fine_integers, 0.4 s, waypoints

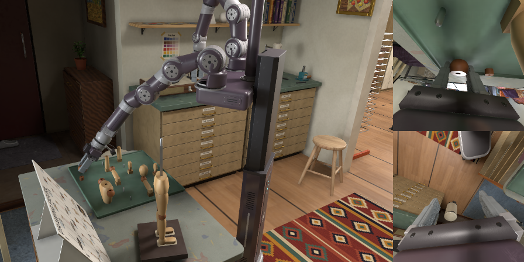R 306 -277 358, 0 0 -100, 0 100 0, 94. L 609 376 26, 44 42 -79, -70 72 0, 40. Base. Camera -376 1427 799, 34 -86 -39, -92 -38 4
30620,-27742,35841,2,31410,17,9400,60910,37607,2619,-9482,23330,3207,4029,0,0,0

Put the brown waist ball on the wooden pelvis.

30617,-27731,35844,1,31399,27,9400,60876,37591,3437,-9484,23329,3204,3482,-1,2,-2
